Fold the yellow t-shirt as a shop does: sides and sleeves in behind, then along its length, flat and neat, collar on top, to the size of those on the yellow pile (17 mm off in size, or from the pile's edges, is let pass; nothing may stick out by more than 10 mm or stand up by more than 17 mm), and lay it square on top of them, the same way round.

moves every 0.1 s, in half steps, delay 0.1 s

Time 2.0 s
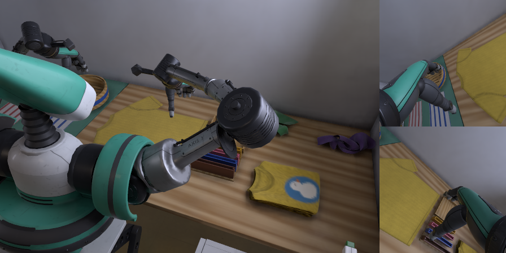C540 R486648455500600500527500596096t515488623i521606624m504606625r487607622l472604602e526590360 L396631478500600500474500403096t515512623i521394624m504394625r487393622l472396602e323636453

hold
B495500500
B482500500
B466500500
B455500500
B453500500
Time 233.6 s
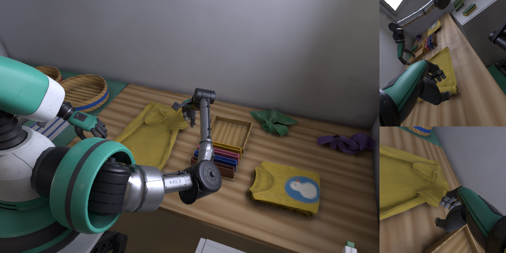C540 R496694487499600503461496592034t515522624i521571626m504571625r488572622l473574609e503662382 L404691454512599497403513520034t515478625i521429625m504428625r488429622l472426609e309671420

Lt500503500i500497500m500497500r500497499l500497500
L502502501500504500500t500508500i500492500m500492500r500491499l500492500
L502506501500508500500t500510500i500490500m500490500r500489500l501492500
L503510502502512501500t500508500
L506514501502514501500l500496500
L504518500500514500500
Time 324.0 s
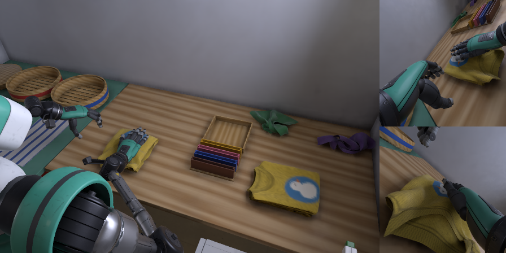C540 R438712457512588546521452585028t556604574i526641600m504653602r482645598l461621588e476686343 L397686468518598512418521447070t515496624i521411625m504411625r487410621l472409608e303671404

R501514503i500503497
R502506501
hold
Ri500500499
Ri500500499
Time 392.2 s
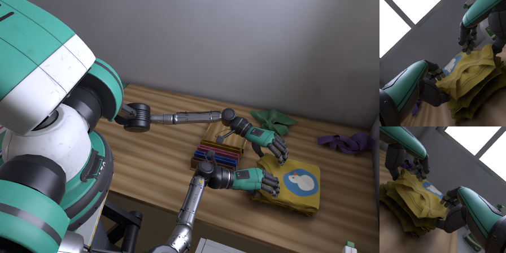C540 R556692393558581495581442504042t515518624i521575626m504575625r488574621l472576610e478653315 L569693426549581469439557555042t515482624i521424625m504425625r487425622l473424610e449664457

R502496501t500501500 L502496497
R499494502 L499494497t500499500
R497494501 L496494500
R496496503 L495496502
R494498503 L494496503
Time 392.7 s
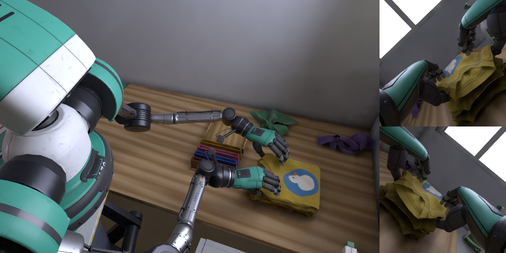C540 R556691394558581496581442504041t515519625i521574626m504575625r487575622l473577610e478652315 L569692425549581469439558555040t515481624i521425625m504426625r487425622l473423609e449664457

R489498503 L493498505
R487498502 L490498506
R487498502 L487498507
R487498502 L486498508
R486500504 L487500507
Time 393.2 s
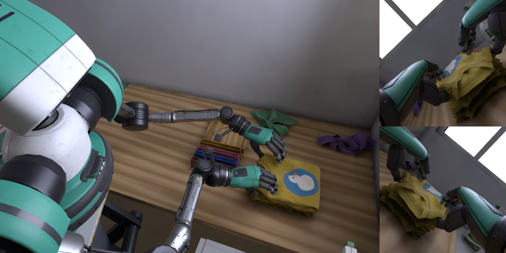C540 R553690394558581495581442504041t515519625i521574626m504575625r487575622l473577610e478653315 L567691427550581469439558555040t515481624i521425625m504426625r487425622l473423609e446664459

R485500503 L487500507
R485500503 L489500508
R485500503 L488500509
R486500504 L487500507
R486500504e503498499 L487500507
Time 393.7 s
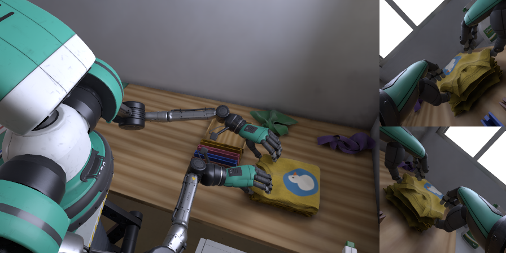C540 R550690395559581495581442504041t515519625i521574626m504575625r487575622l473577610e477654315 L564691429549581469439558554040t515481624i521425625m504426625r487425622l473423609e444664459

R486498504 L489500508
R487498502 L489498508e490494510
R487500502 L490498506
R487500502 L490500506
R489500503 L491500504
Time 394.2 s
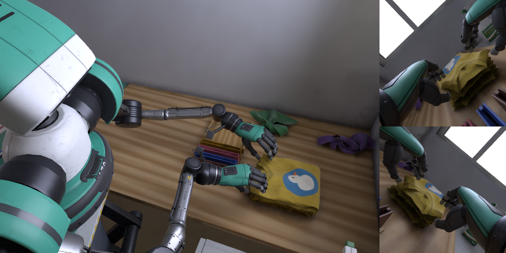C540 R546690396559581495581442504041t515519625i521574626m504575625r487575622l473577610e477654315 L560691431550581470439558555040t515481624i521425625m504426625r487425622l473423609e440663461

R492500502 L491500504
R493500501 L494500503
L496500503
hold
R500498500
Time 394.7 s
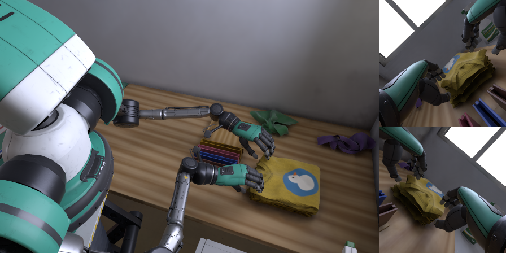C540 R544690396558581495581442504041t515519625i521574626m504575625r487575622l473577610e476655315 L559691432550581469439558555040t515481624i521425625m504426625r487425622l473423609e439663462

hold
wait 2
R501490498 L500488500
R499478497 L502478501
R500470496 L503470502
R503470495 L503468502
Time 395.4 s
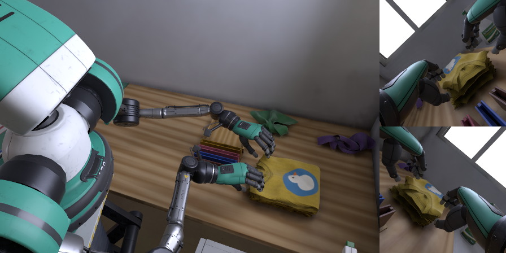C540 R544688396559581495581442504041t515519625i521574626m504575625r487575622l473577610e477654314 L559689432550581469439558554040t515481624i521425625m504426625r487425622l473423609e439662463

R505470491 L506468501499500502500
R506468490501500503500 L508470502500500504500
R510468487503496511500 L512470502503500511500
R512470486503496515500e515484477 L515468502506500515500
R516470484504496518500 L520468502506500517500
